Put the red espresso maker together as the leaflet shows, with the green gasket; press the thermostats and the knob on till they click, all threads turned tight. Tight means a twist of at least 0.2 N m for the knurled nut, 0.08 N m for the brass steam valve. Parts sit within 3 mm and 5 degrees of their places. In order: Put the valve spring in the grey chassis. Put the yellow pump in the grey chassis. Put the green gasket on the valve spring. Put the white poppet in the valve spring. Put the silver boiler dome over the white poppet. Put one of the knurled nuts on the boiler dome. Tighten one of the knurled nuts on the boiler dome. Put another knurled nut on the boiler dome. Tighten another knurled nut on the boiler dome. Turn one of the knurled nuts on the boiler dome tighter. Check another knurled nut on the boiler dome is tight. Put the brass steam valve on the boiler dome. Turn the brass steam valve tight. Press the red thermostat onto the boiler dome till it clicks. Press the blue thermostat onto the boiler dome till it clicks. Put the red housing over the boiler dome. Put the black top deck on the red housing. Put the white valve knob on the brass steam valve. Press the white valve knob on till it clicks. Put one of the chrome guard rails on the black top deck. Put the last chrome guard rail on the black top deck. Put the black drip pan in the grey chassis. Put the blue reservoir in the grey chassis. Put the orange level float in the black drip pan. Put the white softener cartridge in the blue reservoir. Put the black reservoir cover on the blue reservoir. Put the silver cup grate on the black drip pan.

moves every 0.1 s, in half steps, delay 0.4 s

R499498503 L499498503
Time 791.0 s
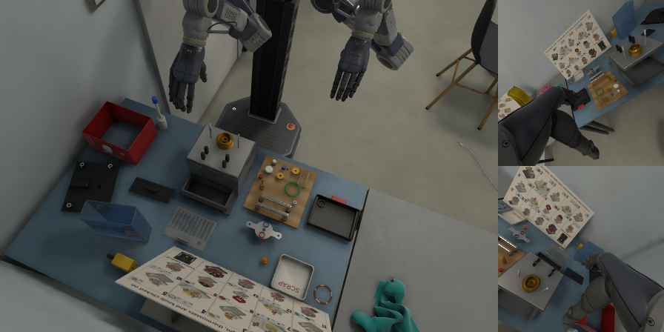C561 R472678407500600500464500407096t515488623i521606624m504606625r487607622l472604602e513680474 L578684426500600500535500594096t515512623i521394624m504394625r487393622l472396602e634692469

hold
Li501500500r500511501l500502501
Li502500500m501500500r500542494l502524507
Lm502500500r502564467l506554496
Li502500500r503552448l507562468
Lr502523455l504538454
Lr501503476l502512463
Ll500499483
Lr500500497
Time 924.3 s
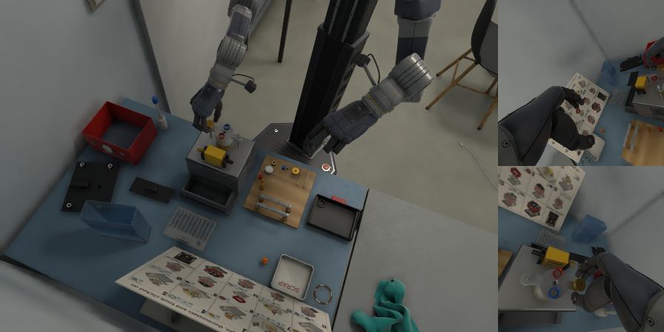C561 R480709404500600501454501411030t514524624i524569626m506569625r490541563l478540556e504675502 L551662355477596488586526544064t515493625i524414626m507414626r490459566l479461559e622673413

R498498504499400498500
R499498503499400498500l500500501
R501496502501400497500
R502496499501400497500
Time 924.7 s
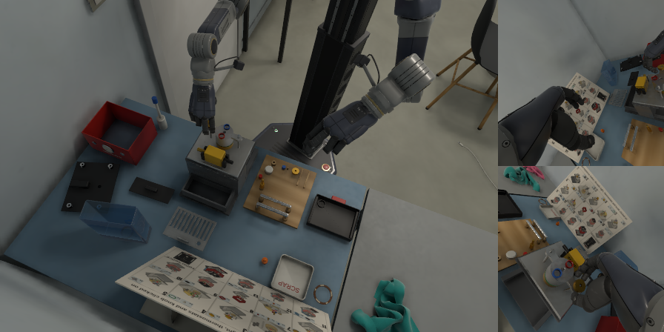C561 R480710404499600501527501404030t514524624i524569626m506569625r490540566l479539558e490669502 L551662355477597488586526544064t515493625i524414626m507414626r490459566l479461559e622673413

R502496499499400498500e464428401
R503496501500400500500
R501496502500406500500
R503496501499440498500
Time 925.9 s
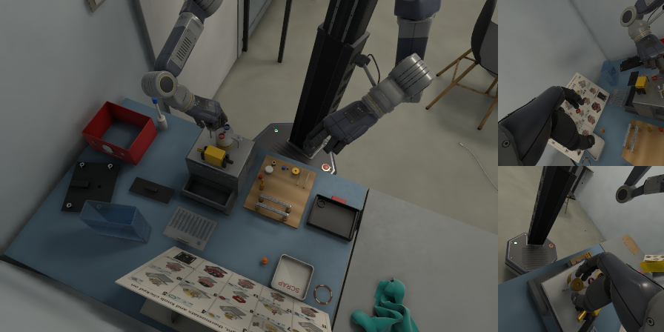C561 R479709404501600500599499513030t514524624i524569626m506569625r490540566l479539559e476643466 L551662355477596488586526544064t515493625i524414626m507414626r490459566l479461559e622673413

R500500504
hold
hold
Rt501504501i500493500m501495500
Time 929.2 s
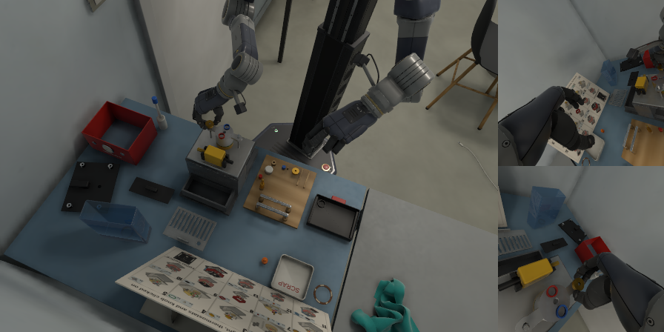C561 R479710405500600500401500488017t513530624i525563626m506561625r490543556l478542551e501671486 L551662355477597488586526544064t515493625i524414626m507414626r490459566l479461559e622673413

hold
R504498495t506514496i498490496m500496498
R505500493t502506499i500496499m500498500
Rt499500500i501500500m500501500
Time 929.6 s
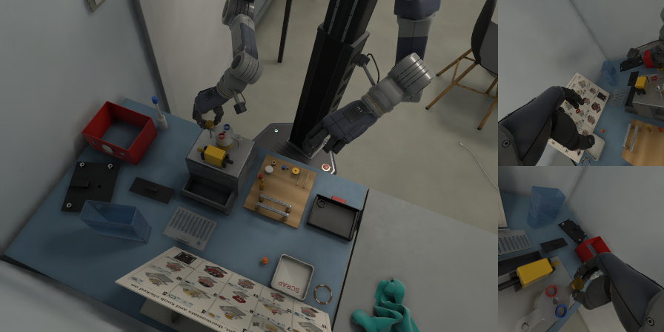C561 R479710405500600500401500488017t515530624i524563626m506561625r490543556l478542551e501671486 L551662355477597488586526544064t515493625i524414626m507414626r490459566l479461559e622673413

R506498494500496500500t500498500i500502500m500502500
R504498495500490500500t501497500i500503500m500503500
R502500496500480500500t501496500i499504500m500504500
R503500501500448500500t500496500i500506500m500505500r500498503l501499503
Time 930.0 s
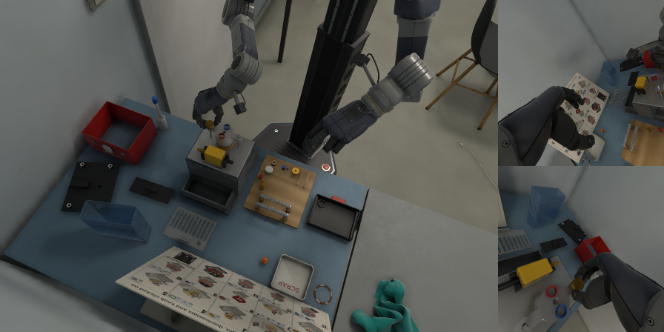C561 R479710405500600500401500488019t515529625i524564626m506561625r490543556l478542551e501671485 L551662355477597488586526544064t515493625i524414626m507414626r490459566l479461559e622673413

R503500505500416500500t500498499i500503499m501505499r500499503l500499503
R501498506500402500500i500501499m501503500r500498506l501498506
R501498506500400500500t500501500r500499503l500499503e508508555
R499500503498402501500r500497504
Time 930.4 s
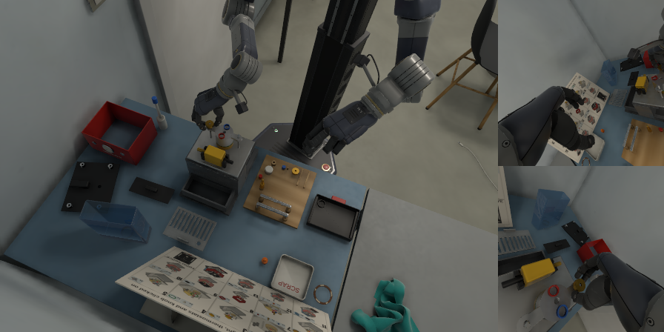C561 R480710403500600500403500475027t515525625i524567626m506566625r490543556l478542551e502672490 L551663355477597488586526544064t515493625i524414626m507414626r490459566l479461559e622673413

R498500501497402499500m500499500r500498503l500500502
R498500501499402498500r500499503
R499500503500400500500
R500500504500400500500r500501501l501500502
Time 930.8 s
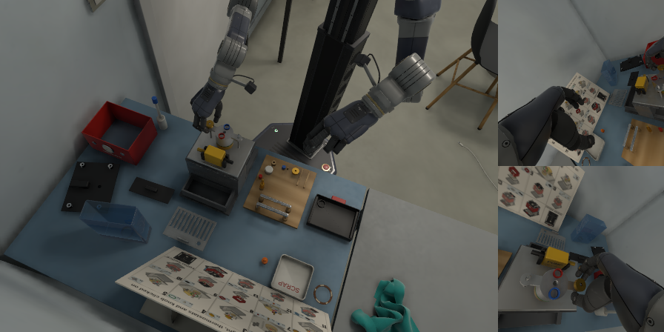C561 R480710404500600501453500412030t515524624i524569625m507569625r490540562l478539556e504675502 L551662355477596488586526544064t515493625i524414626m507414626r490459566l479461559e622673413

R498498505499400498500r500501501
R499498503501398497500r500501501
R501496502501398497500r500500501
R502496499499400498500
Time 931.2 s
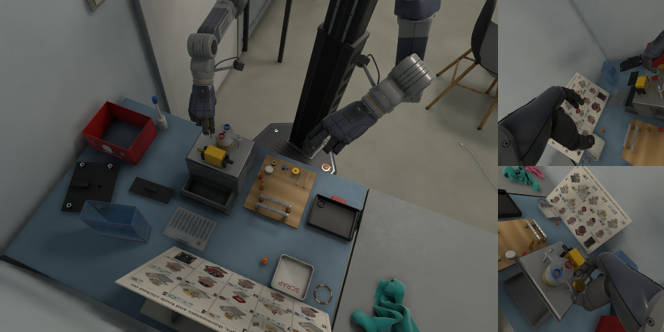C561 R480710404499600500526501403029t515525625i524569625m506569625r490539565l478539558e490668502 L551662355477597488586526544064t515493625i524414626m507414626r490459566l479461559e622673413

R502496499499400498500
R503496501500400500500e485426389
R503496501500404500500
R503496501500440500500
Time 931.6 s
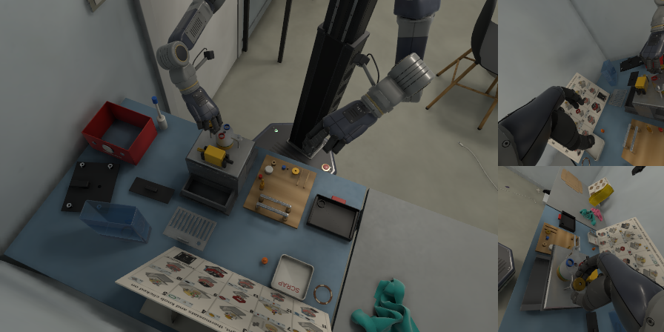C561 R479710404500600500586500449029t515525625i524569625m506569625r490540566l479539559e476656487 L551662355477597488586526544064t515493625i524414626m507414626r490459566l479461559e622673413

R504496502500478500500
R498498505500496500500
hold
hold
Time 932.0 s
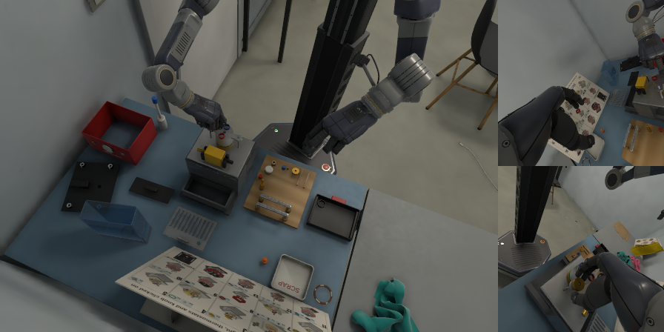C561 R480710403500600500599500511029t515525625i524569625m506569625r490540566l479539559e476643467 L551663355477597488586526544064t515493625i524414626m507414626r490459566l479461559e622673414

Rt500504500i500497500m500497500
Rt500506500i500495500m500495500
Rt500506500i500495500m500495500
R502500503t500503500i500495500m500495500
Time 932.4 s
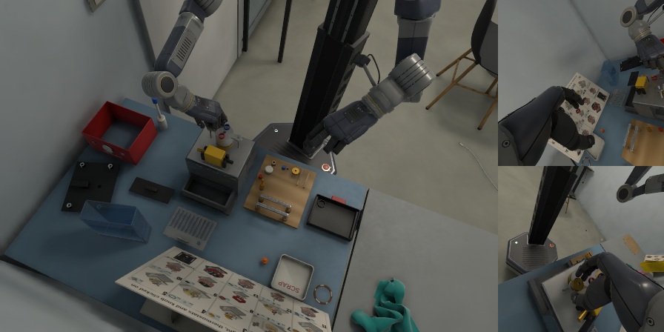C561 R479709404500600500599500513029t515525625i524569625m506569625r490540566l479539559e476642466 L551662355477597488586526544064t515493625i524414626m507414626r490459566l479461559e622673414

Rt500500499i500499500m500495500
Rm500495500
Rt501506498i499497499m500499499
Rt501512497i499495498m500498498r500501498l500500499
